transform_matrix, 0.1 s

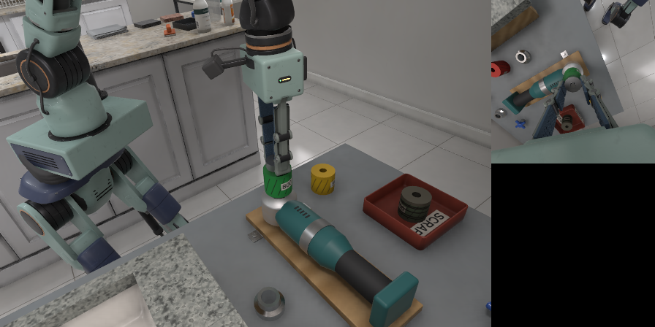R 554 -16 162, 0 1 -100, -72 70 1, 35. Base. Camera 742 -441 476, -42 71 -57, 89 44 -11
matrix: -0.698 -0.716 -0.004 0.554 -0.716 0.698 0.011 -0.016 -0.005 0.011 -1.000 0.162; gripper: 0.035
base: 0.000 0.000 0.000

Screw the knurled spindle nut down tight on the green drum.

matrix: -0.665 -0.746 -0.001 0.554 -0.746 0.665 0.011 -0.017 -0.008 0.008 -1.000 0.162; gripper: 0.000
